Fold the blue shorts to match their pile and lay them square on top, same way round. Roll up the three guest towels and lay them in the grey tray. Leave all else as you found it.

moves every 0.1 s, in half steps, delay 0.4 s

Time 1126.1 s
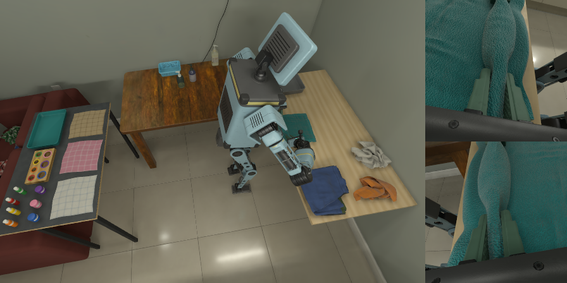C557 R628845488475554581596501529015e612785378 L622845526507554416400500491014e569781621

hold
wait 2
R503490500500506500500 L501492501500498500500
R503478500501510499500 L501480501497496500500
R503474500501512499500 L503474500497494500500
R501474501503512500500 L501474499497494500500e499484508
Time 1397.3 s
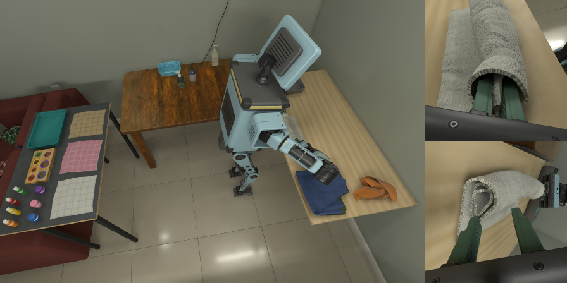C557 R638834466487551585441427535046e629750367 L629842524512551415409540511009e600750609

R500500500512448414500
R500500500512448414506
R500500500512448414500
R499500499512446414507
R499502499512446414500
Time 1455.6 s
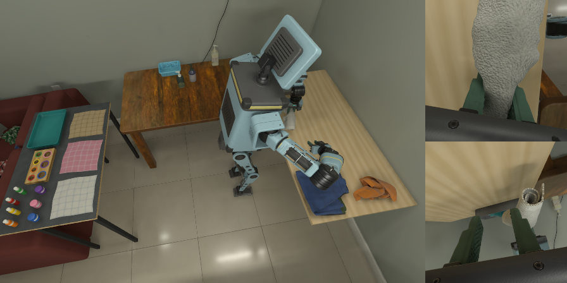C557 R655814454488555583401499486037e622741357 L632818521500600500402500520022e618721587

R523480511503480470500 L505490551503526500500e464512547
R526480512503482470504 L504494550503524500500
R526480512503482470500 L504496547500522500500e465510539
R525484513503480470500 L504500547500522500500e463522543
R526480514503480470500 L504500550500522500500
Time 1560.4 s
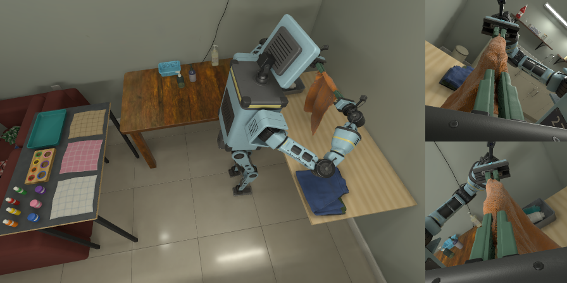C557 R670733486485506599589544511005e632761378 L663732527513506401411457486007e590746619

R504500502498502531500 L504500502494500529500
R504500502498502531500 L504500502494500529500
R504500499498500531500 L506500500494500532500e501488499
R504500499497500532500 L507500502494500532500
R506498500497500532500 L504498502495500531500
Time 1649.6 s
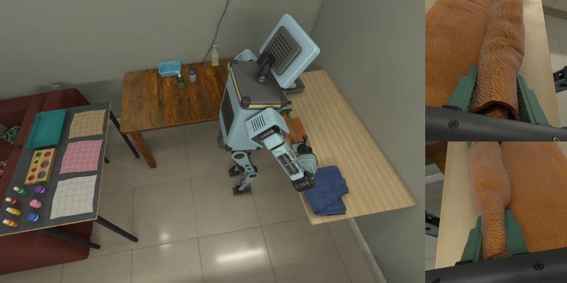C557 R636845477489555583599500514019e612781369 L631845517511555417401500486044e576781612

L501502501500500500490
L501502501500500500490
L500500500500500500495
hold
L501502501500500500495
L501502501
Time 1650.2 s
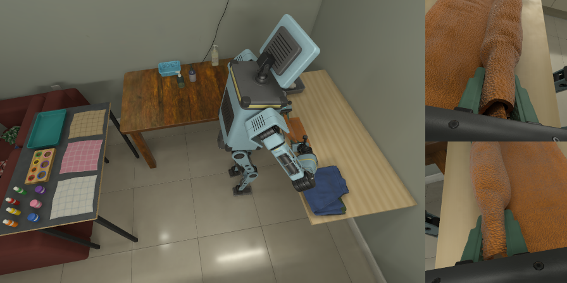C557 R636845477489555583599500514019e612781369 L631845517511555417401500486027e576782612

L500500500500500500490
L500500500500500500490
L501502501500500500490
L501502501500500500490
L500502500500500500490
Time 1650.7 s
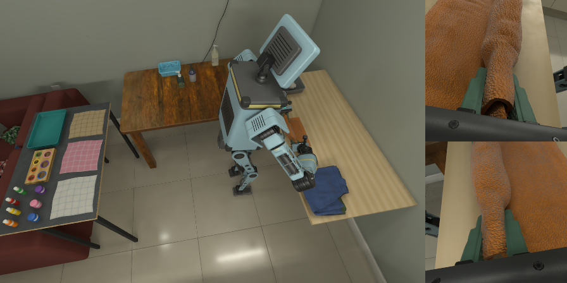C557 R636845477489555583599500514019e612781369 L631845517511554417401500486023e576782612

hold
hold
hold
R500490500501500501500 L499492501
R501480501503500500500 L499482501
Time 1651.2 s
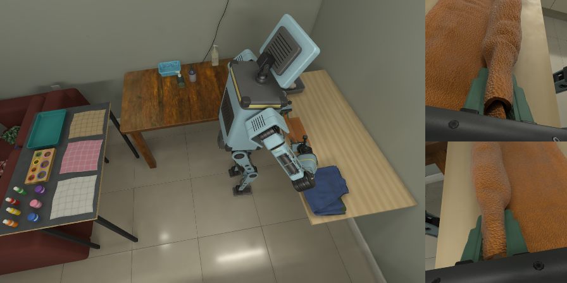C557 R636845477489555583599500514019e612781369 L631845517511554416401500486021e576782612

R501474501503500500500 L500476500499500499500
R501472501503500500500 L499474499497498500500
R501472501504500502500 L497474500496498501500
R501472501505500503500 L500474500496500501500
R501472501510500505500 L500472500491498505500
R503470503511500506500 L500468500487496509500
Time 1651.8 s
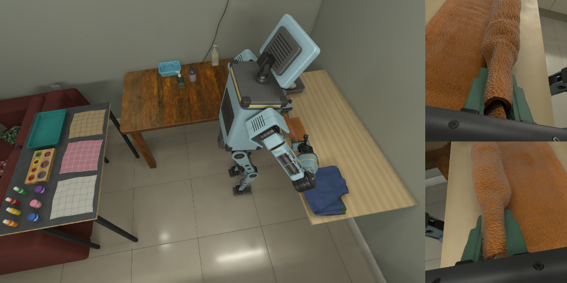C557 R636840477489553584599500513019e612779367 L631840517512553416401500486021e575780614

R504468504512502508500 L503466500484494512500
R504464504515504508500 L504466502484494512500
R504466504515502508491 L505466503484494512500
R507466505515502508491 L507466505482494513500
R507466505514502509492 L507466505482492513500
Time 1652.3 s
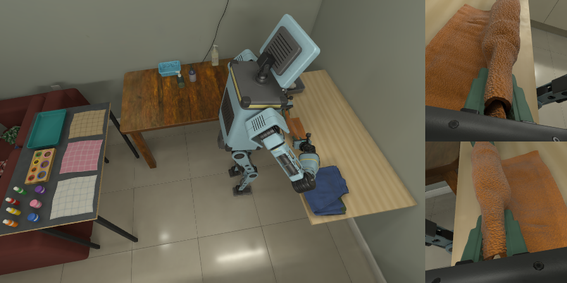C557 R637832478487545588599504513017e611779365 L631832517512546412402492483021e573779615

R505468503514504509492 L507470505482492513500
R505474503516504510492 L508474503482494513500
R505478503515502511493 L507478502482494513500
R505482503510504515500 L505482503486494518500
R506486500505504517500 L504488504490494522500
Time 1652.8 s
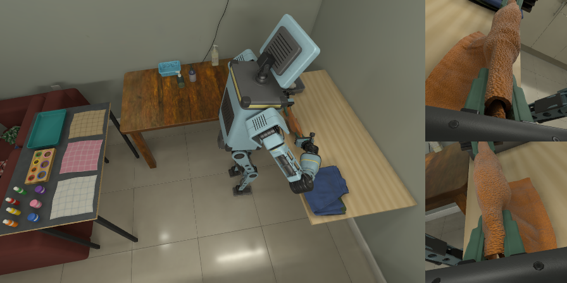C557 R638823479486533593599509511015e609780365 L632823518513534407404479479021e570779616

R504490499503504521500 L507490505493496525500
R506490500501504523500 L505490503494496524500e511490504
R506490500501504523500 L504490504494496524500e510488505
R506490500500504524500 L504492504493496525500
R506490500500504524500 L505490503493496525500
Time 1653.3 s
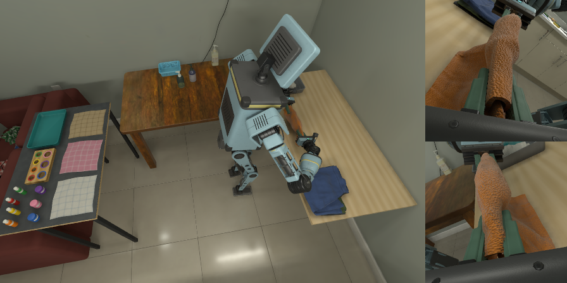C557 R640818480486523596597521509015e607783365 L634818518513523404411461478021e569780616

R504492499500504524500 L504492504494496527500
R504492499500504524500 L504492504493494528500
R506490500501504526500 L505492503493494528500
R506490500501504526500 L505492503494496527500
R506492500501504526500 L505492503494496527491
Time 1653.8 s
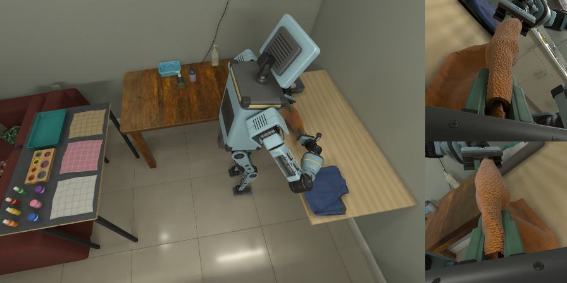C557 R641815481485519597591541506015e608782366 L635815519511520403423440479021e571778616

R506494500501504526500 L504494504493494528491
R504494499501504526500e506494500 L504494504493494528491
R504494499501504526500 L504494504491496529492
R507494499500504527500 L505494503491496529492
R507494499501504528500 L507496505494494529492
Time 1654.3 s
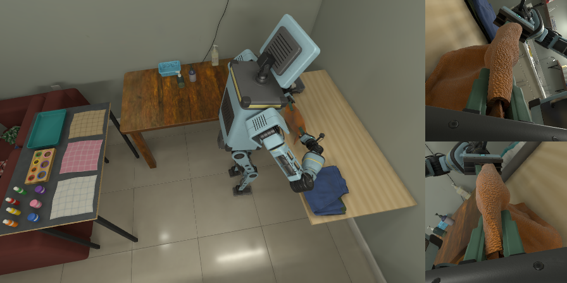C557 R642813482484515597580560504015e610781367 L637813519511516402442421481016e573777616

R507494499503506527500 L505496506494494529500
R504494499501506528500 L504498504492494531500
R506496498500504527500 L504498504491494532500
R509496498500504527500 L507498505491494532500
R507498499501506528500 L507498505491494532500
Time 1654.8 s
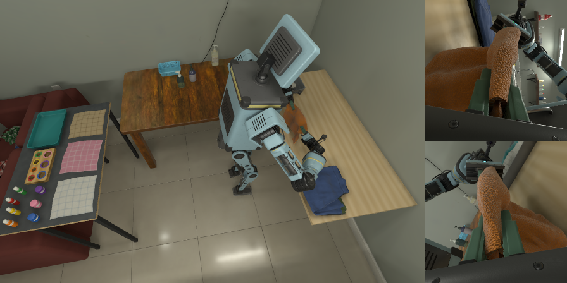C557 R644811483484510598562579502014e611781368 L638811520511511401468406486015e574777616

R506498498501506528500 L505498506492494534500
R506498498500504530500 L505500506494494532500
R507498496498504531500 L507500505495494534500e508488503
R507500496498504534500 L507500505495496534500
R507500496496502535500 L507500507495498534500
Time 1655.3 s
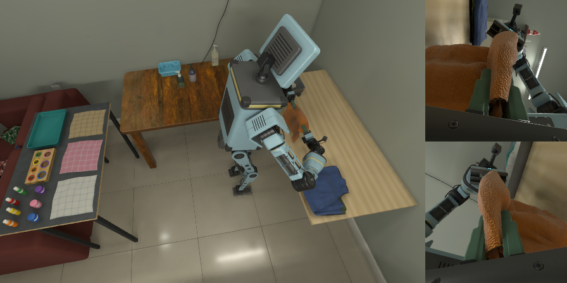C557 R645810483485507599543590500014e612781368 L640810520513507401494400493015e574777616

R509500498495502534500 L505502506496498535500
R509500498495504534500 L505502506496498535500
R507502496495504537500 L505502506496496535500
R507500496495502537500 L505504506496496535500
R507500496496502535500 L505502506496498535500
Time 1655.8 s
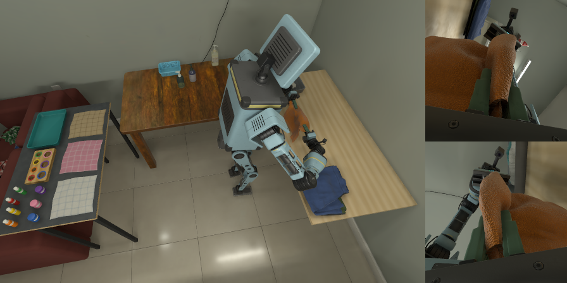C557 R646809483485504599515599498014e614780369 L641809520513505401524403498014e577775616

R507502496495502534500e511486501 L505502506496498535500
R509500498494502535500 L507502505495498537500
R509500498494504535500 L507500505495498537500
R507502496495504537500 L505502506498498537500
R507500496495502537500 L505502506498496537500
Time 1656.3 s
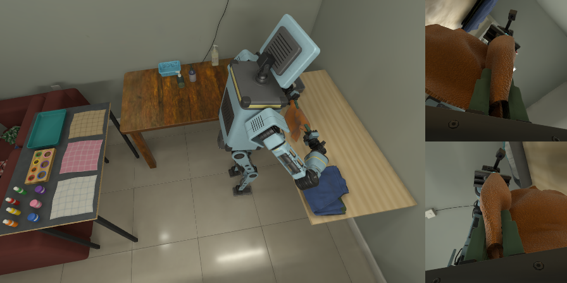C557 R648809484485504599483598494014e616778370 L642809521513505401553415503014e579773616

R507500496495502537500 L505502506498496537500
R507502496495502537500 L505502506495498537500
R507502496494502535500 L507502505495498537500
R509502498494502535500 L505502506496498535500
R509500498495504537500 L505502506498498537500
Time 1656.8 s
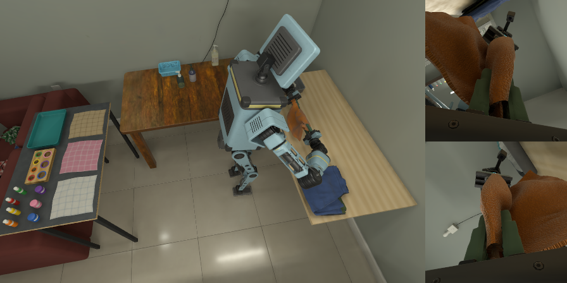C557 R650809484485503599453587490014e619775370 L644809521513504401577437508014e581771616

R507500496495504537500 L505504506498498537500
R506502495494502532500 L504502504498498534500e511486501
R504504496494500521500 L503502503499498523500
L501502504
R502502496498502504500
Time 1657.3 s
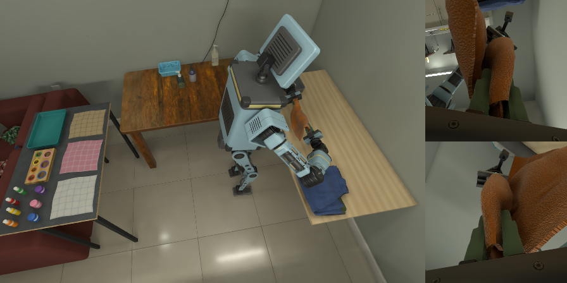C557 R651808484485502599427567487014e621774371 L646808521513503401593465511014e583770615

hold
hold
hold
hold
hold
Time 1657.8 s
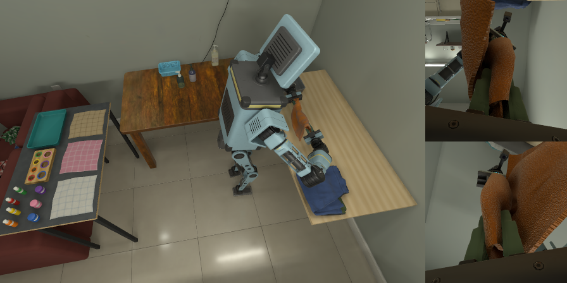C557 R652808485485502599419557486014e622773372 L646808521513503401596477512014e585768615

hold
hold
hold
hold
hold
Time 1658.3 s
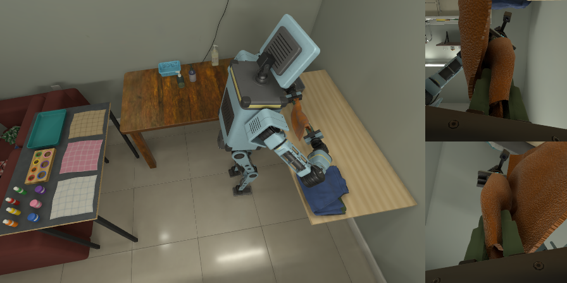C557 R652808484485502599419557486014e622773372 L646808521513503401596477512014e585768615

hold
hold
hold
R505504493495502515500 L501504507499500517500
R506504492492502531500 L502504509497500532500
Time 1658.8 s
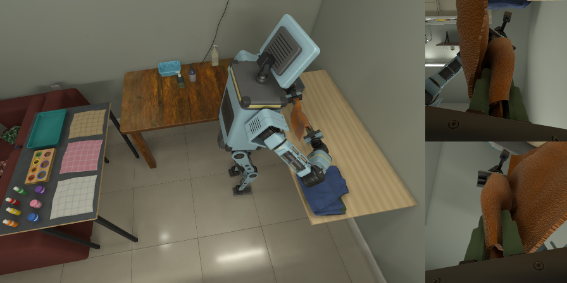C557 R652808484485502599419557486014e622773372 L646808521513503401596477512014e585768615

R507504493492502536500 L504502507496498538500
R507502493494504535500 L505504506498498537500
R507502493494504535500 L505504506498498537500
R507502493494502535500 L504502507498498537500
R506502495494502535500e511482501 L504502507498498537500
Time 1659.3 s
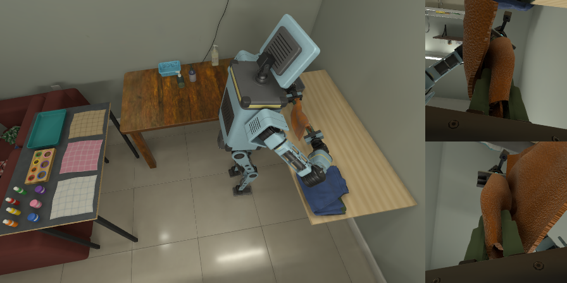C557 R652808484485502599412545485014e623772372 L647808522513502401599491513014e586768615

R506502495494502535500 L504504507498498537500
R506502495494502535500 L504504507496500535500
R506504495494502535500 L504502507496500535500
R506502495494502535500 L504502504498498537500
R506502495494502535500 L504504504498498537500
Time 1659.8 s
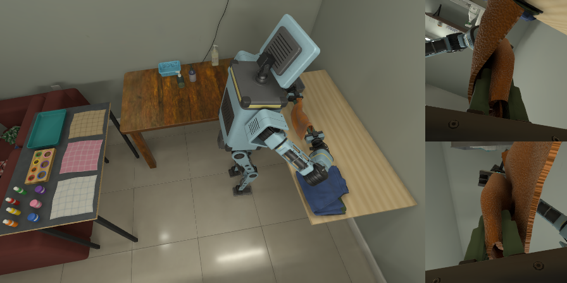C557 R653808484486502599402515485014e625769373 L648808522514502401596524514014e587766615

R506502495494502535500 L502504506496498535500
R504504496494502535500 L502502506496500535500e510484499
R504504496494502535500 L502504506496500535500
R506506495494500535500 L502506506498500534500
R506506495494500535500 L501506504499500535500
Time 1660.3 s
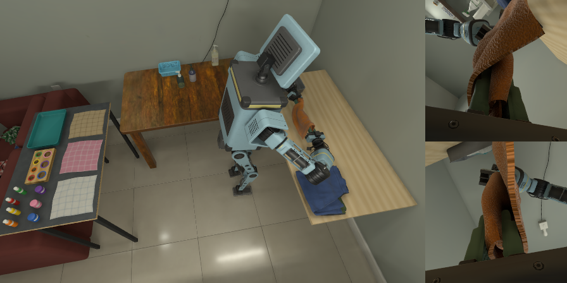C557 R655808484486502599402483487014e627767374 L649808522514502401583553513014e590765614

R506506495492502534500 L501506504499500535500
R503510495492502534500 L502508506498500534500
R503510495494500532500 L502510506498498534500
R504510496494500532500 L502510506498498534500
R504510496492502534500 L501510504498500534500
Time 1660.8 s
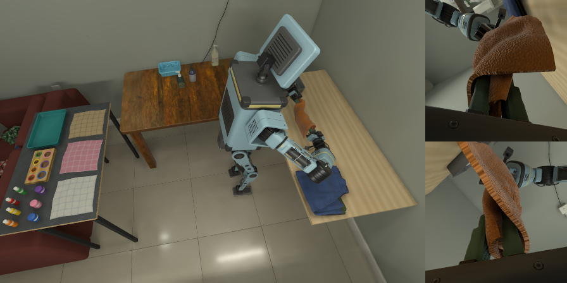C557 R656809485486502599412453489014e629765375 L650809522514502401563577511014e592762614

R503510495494502532500 L501512504497500532500
R503510495494500532500 L501510504497500532500
R504512496494500532500 L501512504497500532500
R504512496494500532500 L501512504497500532500
R502514496494500532500 L501512504497500532500
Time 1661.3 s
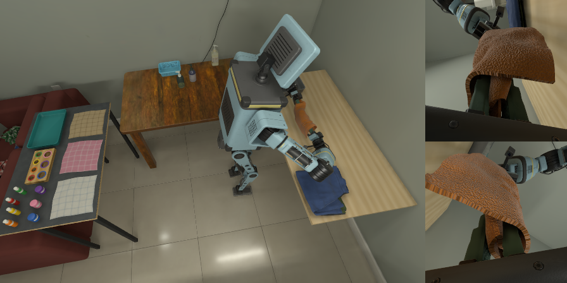C557 R657811485487503599430429493014e630764376 L651811523515503401538592508014e594761613

R500512494494500529500e509490508 L501512504498500531500
R500512494494502529500 L498512504498500531500
R502512496494502529500 L498512504498500531500
R502514496492500531500 L500512503498500531500
R500514494492500531500 L500512503500500530500e513490494
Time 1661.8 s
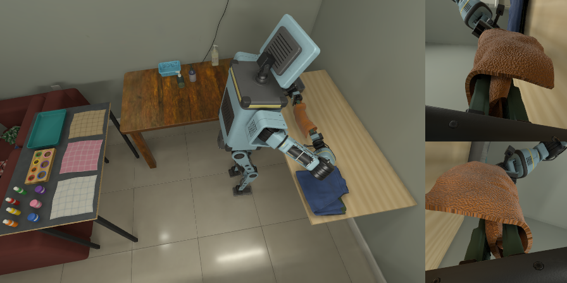C557 R657813485486503599453412496014e632763379 L652813523515503401510599505014e596761611

R499516496491502529500 L498514504502498530500e512488495
R499518496488504526500 L496516504504498529500
R496516496487504525500 L494516502504498529500
R493520495487502525500 L491518502504498529500
R492520494487502525500 L491518502505498527500
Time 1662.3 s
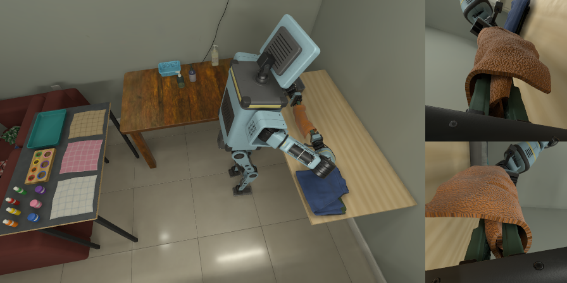C557 R657817485487505599480402503014e634762381 L652817523515506401480598503014e599760609

R492520494487502525500 L490520504505496527500
R490520495487504525500 L489520502505496527500
R489522496489504523500 L489520502506498524500
R493514495492502515500 L493512501503500516500
hold
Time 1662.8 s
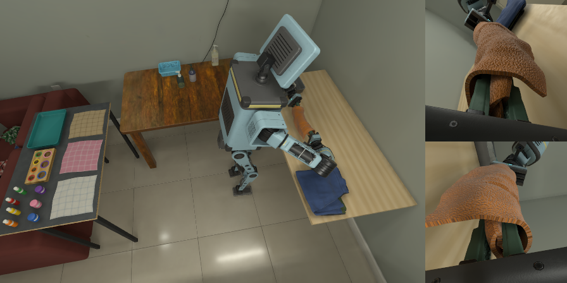C557 R656821484488512599500401512014e635760381 L651821523515512402460591505014e600758609

hold
hold
hold
L498502504
hold
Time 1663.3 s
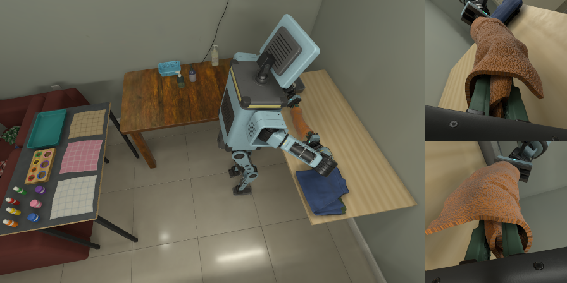C557 R654823484488516598512402518014e635759382 L649824522515516403447585506014e601757609

hold
R493510498495500512500 L493510501503500513500
R487518498490500522500 L489518499506498522500
R485522498489500523500 L486520499506498524500
R486520496489502523500 L486520499506498524500
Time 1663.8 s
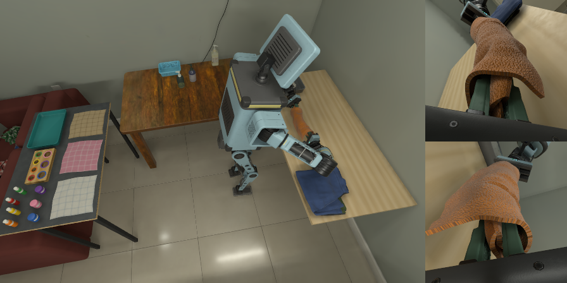C557 R654823484488516598512402518014e635759382 L649824523515516402447585506014e600757609

R486520496486504520500 L486520499509496522500
R486522496484504515500 L486522499512496519500
R485522498482502513500 L484522500513496518500
R482522497481504512500 L482522500515496516500
R480520496482504510500 L482520500515496516500
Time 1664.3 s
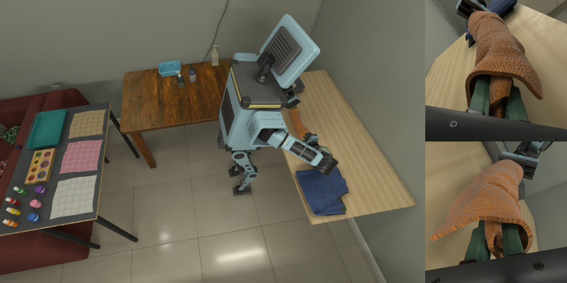C557 R651829484486524596531409527014e637758383 L645829522514524404432572508014e602756608

R479520494482504510500 L480520499513496515500
R480520496482504510500 L479520497515496514500
R479520497481502509500 L479522497515496514500
R480520499481502506500 L480518499515498511500
R482518497483502505500 L480518499516498510500
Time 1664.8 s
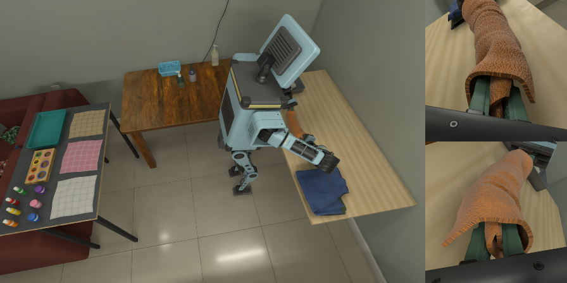C557 R646834483487537592541418539014e637755384 L641834522513538408422561514014e603753608

R480518496484502503500 L479518497515498508500
R480516496484502503500 L480516496514500507500
R487510498489502502500 L489510499510500505500
hold
hold
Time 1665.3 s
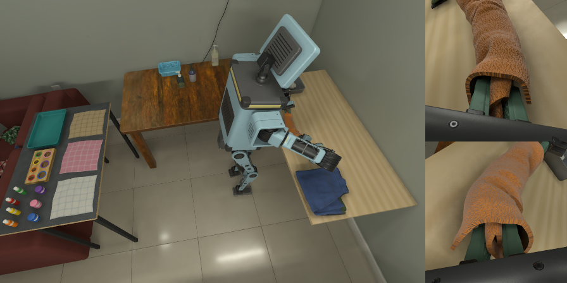C557 R641839482487550586546426550014e639753385 L636839521512550414416552518014e604750608

hold
hold
L500500500501500501510
L500500500501500501507
hold
hold
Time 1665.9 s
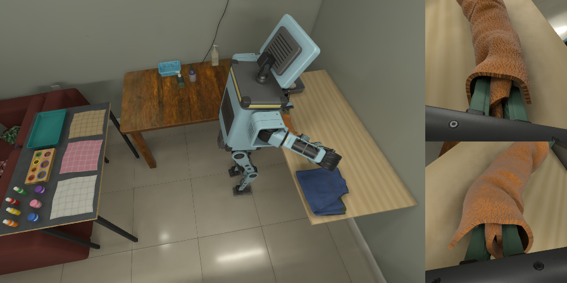C557 R639841482488555583547429553014e639753385 L634841521511555417415549521014e604749607

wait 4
L498498504
L498494510
L498492513
L498492515
L497490521
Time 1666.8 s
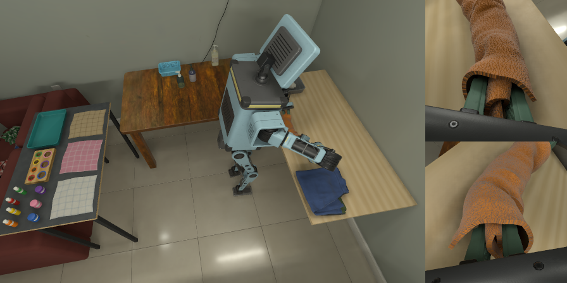C557 R639841482488555583547429553014e639752385 L633841521511555418415548521021e605749607

L497488524
L497488527500502497500
L497488527500504494500
L497488527502506493500
L497486530501506492500
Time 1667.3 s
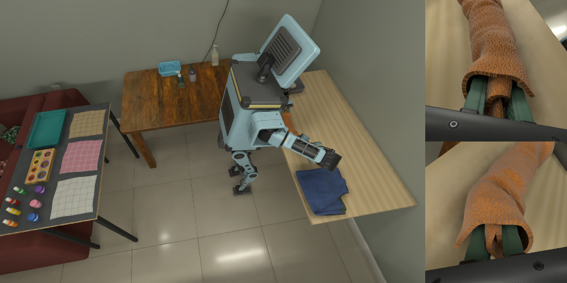C557 R639841482488554583547429553014e639753385 L633839524511555417415548521021e603746609

L497486527501506492500
L496488525502506490500
L497490521501504492500
L497490518501504492500
L498492515502504493500
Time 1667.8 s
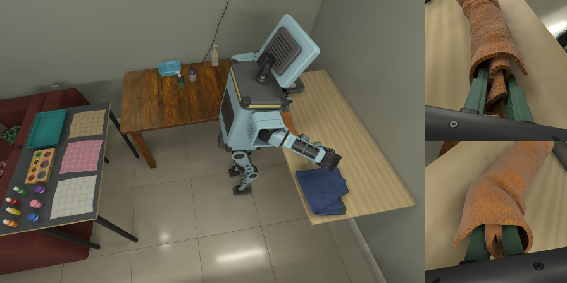C557 R639841482488554583547429553014e639753385 L632835531511555417419553524021e600742612

L499494514500504494500
L498496510
hold
hold
hold
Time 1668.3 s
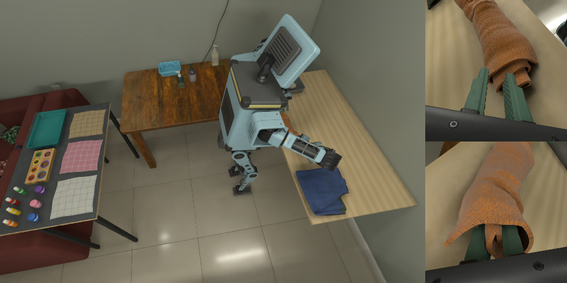C557 R639841482487555583547430554014e639752385 L631833537512555417424559528021e594740616

hold
L501488504505514482500
L500480506511528464504e481488512
L500478503511532455500e481488512
L499480501511534453504
L500480503514536453500
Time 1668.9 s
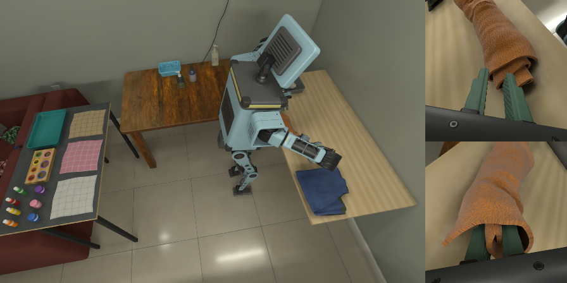C557 R639841482487555583547430554014e639752385 L631832538511555417427561530021e593740617

L501478501514538450503
L500478500516540449500
L499480501516542449503
L500480500516548446500
L500482500517550447504e494486502
